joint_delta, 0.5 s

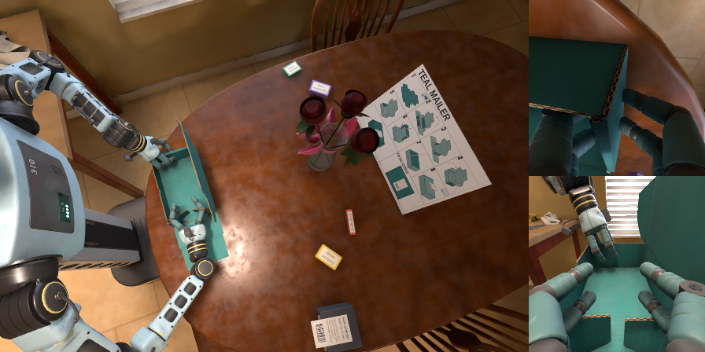R joints 7 49 -48 96 141 -52 -26, 335 -56 842, 1 99 -11, 100 -1 1, 49, tips 19 -33 131, 19 33 131, -19 34 132, -19 -33 131. L joints -5 54 -48 135 13 -67 -23, 314 147 785, 39 -18 -90, 1 98 -19, 3, tips 19 11 126, 19 -9 127, -19 -11 126, -19 8 127. Torso joints 713. Base. Camera 511 -301 1825, 10 25 -96, 94 -34 1

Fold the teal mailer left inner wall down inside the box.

R498492501485504490491501t500500500i500500501m500502500r500497500 L578349395437361246452497t500483492i500524485m500530479r500473483 T499 B500500500
